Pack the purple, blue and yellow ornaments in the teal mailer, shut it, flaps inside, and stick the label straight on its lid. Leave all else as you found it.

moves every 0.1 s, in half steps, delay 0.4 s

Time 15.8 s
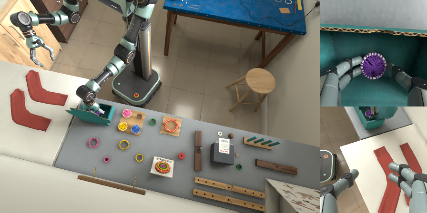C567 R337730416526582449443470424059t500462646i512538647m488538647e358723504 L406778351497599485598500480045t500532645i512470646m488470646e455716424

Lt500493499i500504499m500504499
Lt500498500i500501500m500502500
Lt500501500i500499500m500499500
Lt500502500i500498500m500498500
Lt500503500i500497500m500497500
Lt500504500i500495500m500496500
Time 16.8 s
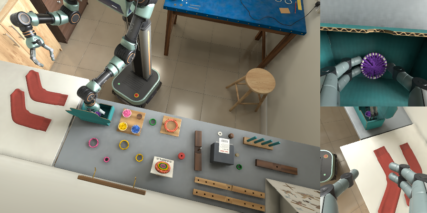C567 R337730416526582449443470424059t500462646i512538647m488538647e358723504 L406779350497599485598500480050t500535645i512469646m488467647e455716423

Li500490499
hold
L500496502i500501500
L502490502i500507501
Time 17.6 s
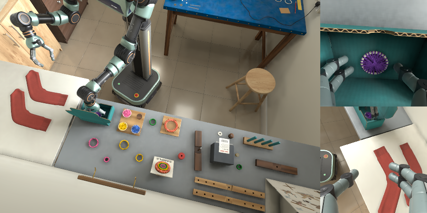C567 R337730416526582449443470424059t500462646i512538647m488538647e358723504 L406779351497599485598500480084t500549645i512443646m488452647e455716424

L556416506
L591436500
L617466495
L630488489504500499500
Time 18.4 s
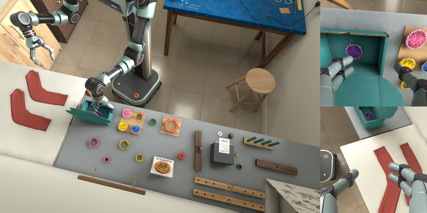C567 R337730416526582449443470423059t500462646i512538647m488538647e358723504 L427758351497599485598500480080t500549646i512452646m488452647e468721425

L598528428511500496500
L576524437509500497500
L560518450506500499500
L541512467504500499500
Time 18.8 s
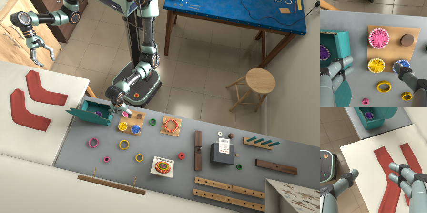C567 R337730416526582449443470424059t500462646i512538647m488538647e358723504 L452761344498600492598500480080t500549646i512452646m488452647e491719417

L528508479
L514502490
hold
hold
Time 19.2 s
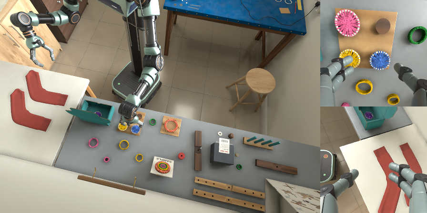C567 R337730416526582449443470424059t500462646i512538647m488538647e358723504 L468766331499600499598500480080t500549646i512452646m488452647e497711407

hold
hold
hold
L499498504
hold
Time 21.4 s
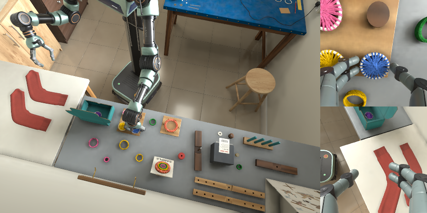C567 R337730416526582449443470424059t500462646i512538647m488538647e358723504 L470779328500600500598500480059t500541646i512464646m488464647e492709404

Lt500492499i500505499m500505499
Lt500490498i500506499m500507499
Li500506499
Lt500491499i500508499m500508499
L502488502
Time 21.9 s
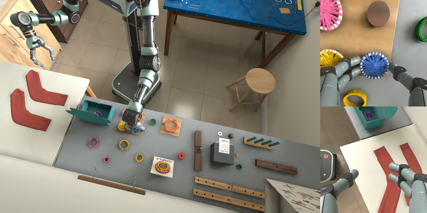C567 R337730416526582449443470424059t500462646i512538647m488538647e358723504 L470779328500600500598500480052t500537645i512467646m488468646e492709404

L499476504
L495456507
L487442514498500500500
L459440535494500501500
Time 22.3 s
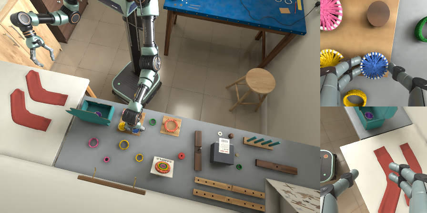C567 R337730416526582449443470424059t500462646i512538647m488538647e358723504 L470778328500600500598500480049t500535645i512469646m488469646e492709404

L431448557491500503500
L416456570489500504500
L410460569487500504500t500490498i500507499m500507499
L404468560487500504500
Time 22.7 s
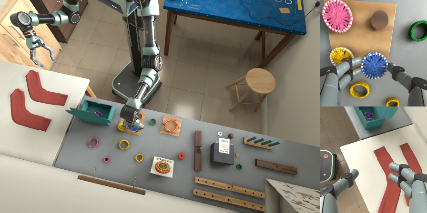C567 R337730416526582449443470423059t500461646i512538647m488538647e358723504 L469771329500600499598500480047t500534645i512470646m488470646e495710405

L398478547489500502500
L390488535494500501500
L384494524
L383502518
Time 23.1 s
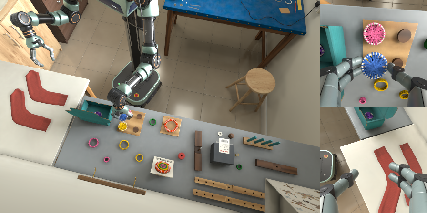C567 R337730416526582449443470424059t500462646i512538647m488538647e358723504 L450760343498599489598500480046t500534645i512470646m488471646e492718415

L389512517
L402538515
L425560509498500502500
L457570502
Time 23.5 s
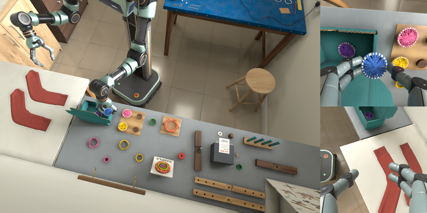C567 R337730416526582449443470424059t500462646i512538647m488538647e358723504 L426758349497599485598500480045t500533645i512471646m488471647e472721422

L486562498
L501550496
L505534497
L504516499
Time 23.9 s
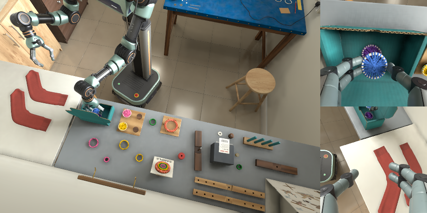C567 R337730416526582449443470424059t500461646i512538647m488538647e358723504 L407768351497599485598500480045t500533645i512471646m488471647e456717425

hold
hold
hold
hold
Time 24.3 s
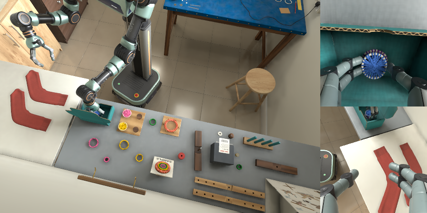C567 R337730416526582449443470424059t500461646i512538647m488538647e358723504 L406777350497599485598500480045t500533645i512471646m488471647e455716424

hold
L502498500
L504498499
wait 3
Lt500496499i500503499m500503499
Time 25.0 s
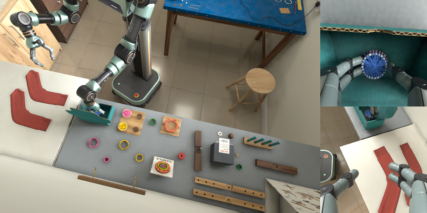C567 R337730416526582449443470424059t500462646i512538647m488538647e358723504 L406778350497599485598500480044t500533645i512471646m488471647e455716424

Lt500501500i500501500m500501500
Lt500502500i500498500m500498500
Lt500502500i500497500m500497500
Lt500503500i500496500m500496500
Lt500507500i500491500m500491500
Lt500514500i500484500m500484500
Lt500511500
Li500491500
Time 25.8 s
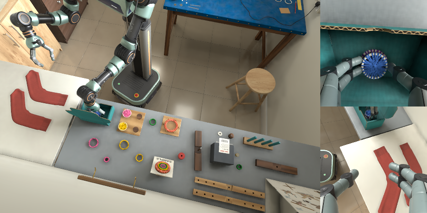C567 R337730416526582449443470424059t500462646i512538647m488538647e358723504 L406778350497599485598500480049t500535645i512469646m488470647e455716424

Lm500496500
hold
hold
L502494502
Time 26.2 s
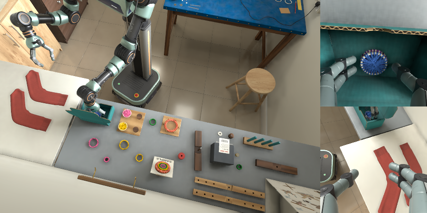C567 R337730416526582449443470424059t500462646i512538647m488538647e358723504 L406778350497599485598500480074t500547645i512456646m488456647e455716424

L502486502
L501472504
L503452507
L517434507
L543420508
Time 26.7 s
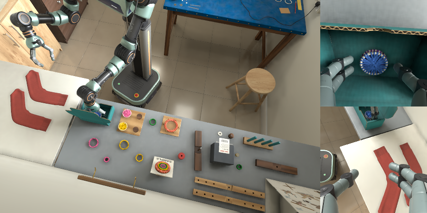C567 R337730416526582449443470424059t500462646i512538647m488538647e358723504 L406778350497599485598500480079t500549645i512453646m488452647e455716424

L577430504500502498500
L604456498502508498500
L619480491507522495500
L626494486510542492500
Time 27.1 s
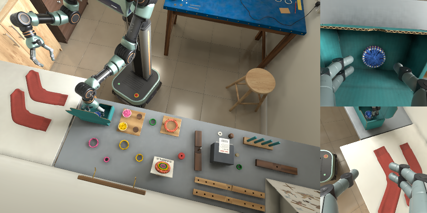C567 R337730416526582449443470424059t500462646i512538647m488538647e358723504 L407769351497599484598500480079t500549645i512452646m488452647e456717425

L615506472512556492500
L600520453514564492500
L569528441514558492500
L535530439509548494500
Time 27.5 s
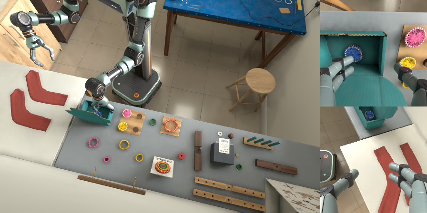C567 R337730416526582449443470424059t500462646i512538647m488538647e358723504 L427758351497599486596499473079t500549645i512452646m488452647e471721423

L509526451507534497500
L502518464502522498500
L502510480500514500500
L501502494500506500500
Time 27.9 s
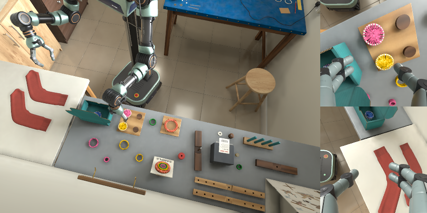C567 R337730416526582449443470424059t500462646i512538647m488538647e358723504 L448762342499600496576498435079t500549645i512452646m488452647e486717413

hold
hold
hold
hold
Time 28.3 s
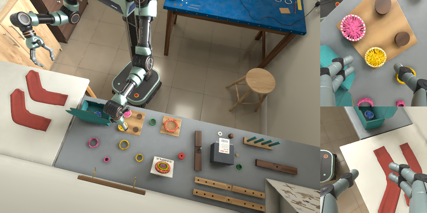C567 R337731416526582449443470424059t500462646i512538647m488538647e358723504 L449767333500600500563500422079t500549645i512452646m488452647e482711406

hold
L500498502
hold
hold
hold
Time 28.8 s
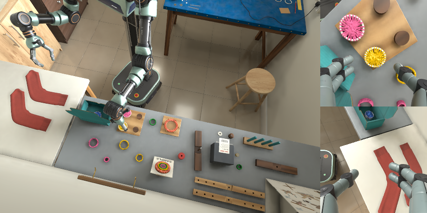C567 R337730416526582449443470423059t500461646i512538647m488538647e358723504 L449767333500600500562500422079t500549645i512452646m488452647e482711406

L502516500t500494500i500505500m500505500
L502538498
L502548500i500505500
L502542502t500496500i500505500m500505500
L501530504t500496500i500505500m500505500
L502516502t500495500i500505500m500505500
L500506502t500495500i500505500m500505500
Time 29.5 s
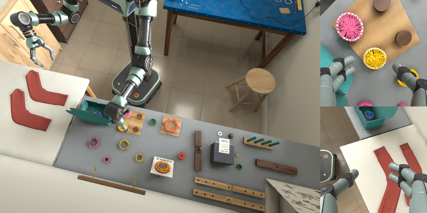C567 R337730416526582449443470424059t500462646i512538647m488538647e358723504 L449771333500600500562500422072t500545645i512456646m488455647e481711406

Lt500495500i500505500m500505500
Lt500495500i500505500m500505500
Lt500495500i500505500m500505500
Lt500501500i500499500m500505500
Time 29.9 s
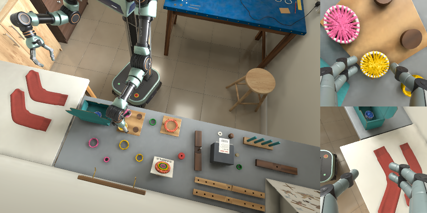C567 R337730416526582449443470424059t500462646i512538647m488538647e358723504 L449778333500600500562500422062t500540645i512461646m488461647e480711406

Lt500499500i500501500m500501500
Lt500495499i500503499m500502499
Lt500491498i500506499m500504499
Lt500490498i500507499m500506499
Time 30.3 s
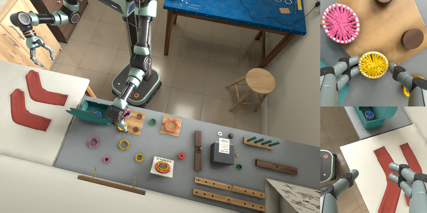C567 R337730416526582449443470424059t500461646i512538647m488538647e358723504 L449779333500600500562500422053t500536646i512465647m488466647e479711406

Lm500506499
L502496502i500508499m500507499
L502488502t500492499m500508499
L502476502t500491499
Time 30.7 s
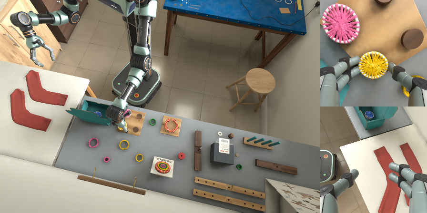C567 R337730416526582449443470424059t500462646i512538647m488538647e358723504 L449779333500600500562500422051t500534645i512465646m488467647e479711406

L501456506498496500500
L498442514498488500500
L493436537494472501500
L487434559491454504500
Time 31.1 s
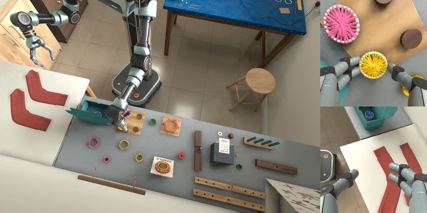C567 R337730416526582449443470424059t500461646i512538647m488538647e358723504 L449777333500600500562500422048t500533645i512467646m488468646e480711406

L470444568489438506500
L444458561486430508500
L418474548488434510500
L399486531490448508500
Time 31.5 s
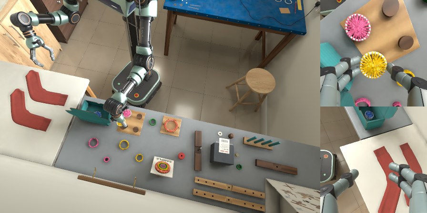C567 R337731416526582449443470423059t500461646i512538647m488538647e358723504 L448766337500600496573498432047t500532645i512467646m488469646e483713409

L389498521495468505500
L387506518t500491498i500508499m500507499
L400522515
L411546510
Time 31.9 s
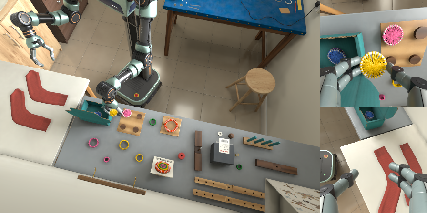C567 R337730416526582449443470424059t500461646i512538647m488538647e358723504 L438758348498599487594498467046t500532645i512468646m488469646e480721420

L440560506
L474560499
L495552495
L501540496
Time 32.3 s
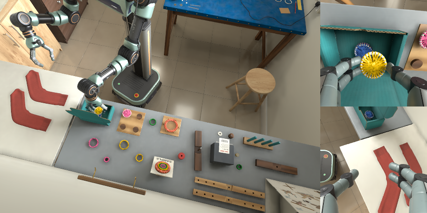C567 R337730416526582449443470424059t500461646i512538647m488538647e358723504 L412762351498599485598500481045t500532645i512469646m488470646e460718424

L502520498
hold
L504500503
hold
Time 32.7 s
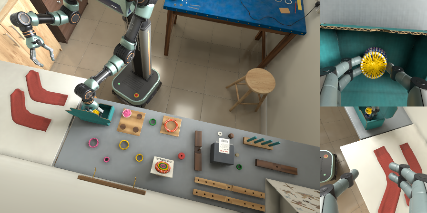C567 R337730416526582449443470424059t500461646i512538647m488538647e358723504 L406774351498599485598499481045t500531645i512469646m488470646e454716424

hold
hold
hold
L502496500
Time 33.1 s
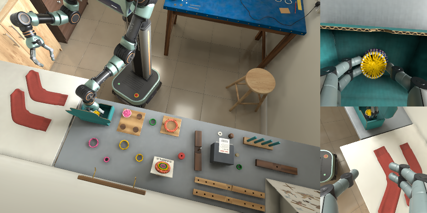C567 R337730416526582449443470424059t500461646i512538647m488538647e358723504 L406776351497599485598500481044t500531645i512469646m488470646e455716424

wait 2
L502498500
hold
Lt500494499i500504499m500504499
Lt500498500i500501500m500501500
Lt500501500i500499500m500499500
Lt500502500i500498500m500498500
Lt500503500i500497500m500497500
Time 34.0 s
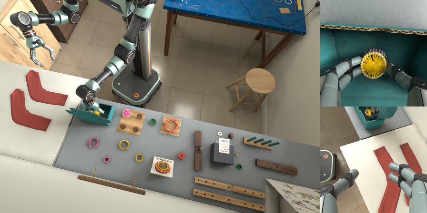C567 R337730416526582449443470424059t500461646i512538647m488538647e358723504 L406776350497599485598500481044t500531645i512469646m488470646e455716424

Lt500504500i500496500m500495500
Lt500505500i500495500m500494500
hold
hold
hold
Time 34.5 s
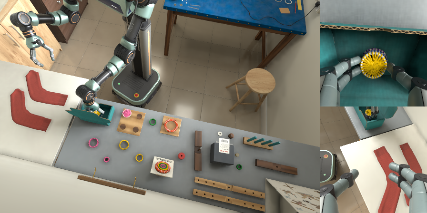C567 R337730416526582449443470424059t500461646i512538647m488538647e358723504 L406776350497599485598500481050t500534645i512467646m488468647e455716424

hold
hold
L502496502
L502490502
L503482505
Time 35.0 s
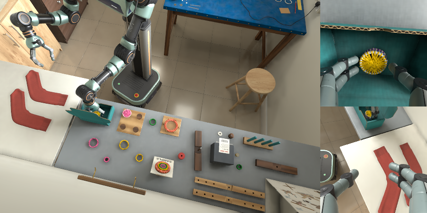C567 R337730416526582449443470424059t500461646i512538647m488538647e358723504 L406776350497599485598500481059t500539645i512462646m488462647e455716424

L503466507
L503446509
L501420514
L503406519501494504500
L502404523505476515500
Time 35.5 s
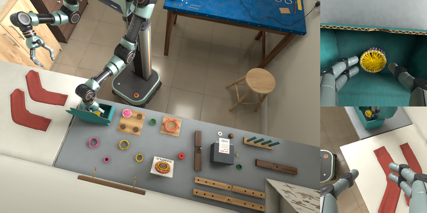C567 R337730416526582449443470424059t500461646i512538647m488538647e358723504 L406774350497599485598500481059t500539645i512462646m488462647e455716424

L502414525512458526500
L502426523518444536500
L502440523525438539500
L501452529529438540500
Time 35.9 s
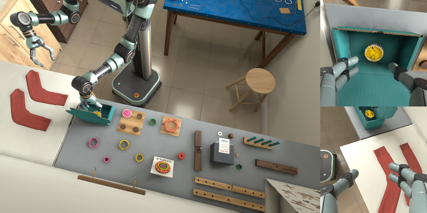C567 R337730416526582449443470424059t500461646i512538647m488538647e358723504 L406757353495599485599503484059t500539645i512462646m488462647e454716426

L500458536532438538500
L498460542538438537500
L499462540539444533500
L500470535536456527500
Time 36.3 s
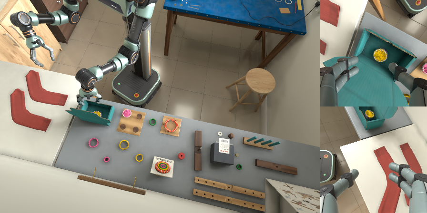C567 R337730416526582449443470423059t500461646i512538647m488538647e358723504 L406742359475596492593527526059t500539645i512462646m488462647e460718424

L499478526529468521500
L499484518520476514500
L500488512515484509500
L501494506507492505500
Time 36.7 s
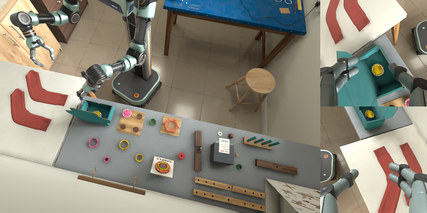C567 R337730416526582449443470424059t500461646i512538647m488538647e358723504 L405734367452588501564534569059t500539645i512462646m488462647e471721424

hold
L502498502
hold
hold
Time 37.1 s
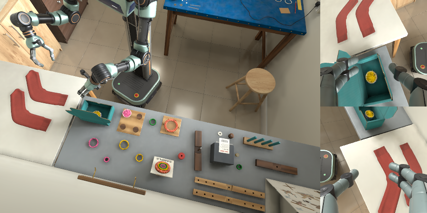C567 R337730416526582449443470424059t500461646i512538647m488538647e358723504 L404731370444583504549529582059t500539645i512462646m488462647e477722424

hold
L501498504
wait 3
B502500505
B506499517
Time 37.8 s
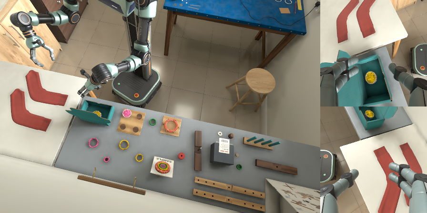C567 R337730416526582449443470424059t500461646i512538647m488538647e358723504 L404731371443582504549529582059t500539645i512462646m488462647e477723424

L500500500 B511497534
B517496548
B521495560
B524495568
B524495569
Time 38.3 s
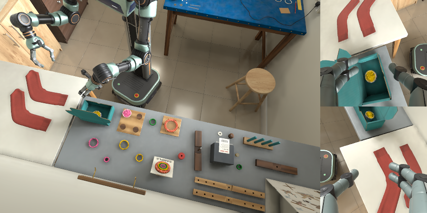C567 R338730413527582449444470422059t500461646i512538647m488538647e357723502 L406731370443582503547529583059t500539645i512462646m488462647e478723424

B523495569
B520496561
B516497549
B512498534
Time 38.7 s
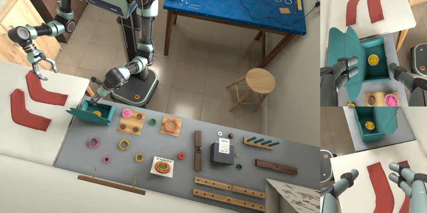C567 R349731390535582455458471414059t500461646i512538647m488538647e354723481 L423731358444582494533529590059t500539645i512462646m488462647e485722425

B505498516
hold
hold
hold
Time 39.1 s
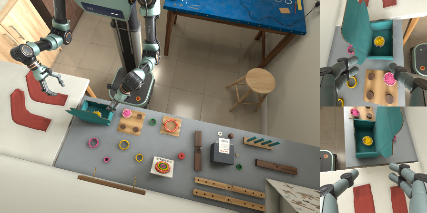C567 R364731370542582461472471409059t500461646i512538647m488538647e354723459 L442731351445582485518529594059t500539645i512462646m488462647e493723427

hold
hold
hold
hold
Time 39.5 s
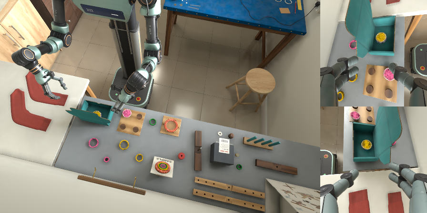C567 R368730366543582463476470407059t500461646i512538647m488538647e354723456 L447731350446582482513529595059t500539645i512462646m488462647e495723427

hold
hold
hold
R502502486504500499500t500505500i500495500m500495500 L492502488504500499500t500495500i500505500m500505500
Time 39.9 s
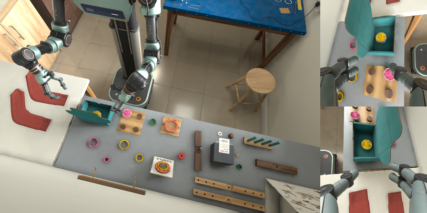C567 R368731366543582463476470407059t500461646i512538647m488538647e354723455 L447731349446582482513529595059t500539645i512462646m488462647e494723427

R503508470511502498500 L485506473511498498500
R504512456515504497500t500505500i500495500m500495500 L479510460514498499500t500495500i500505500m500505500
R505514450517504497500t500505500i500495500m500495500 L476512455516498499500t500495500i500505500m500505500
R509514449517504495500t500505500i500495500m500495500 L474514455517498497500t500495500i500505500m500505500
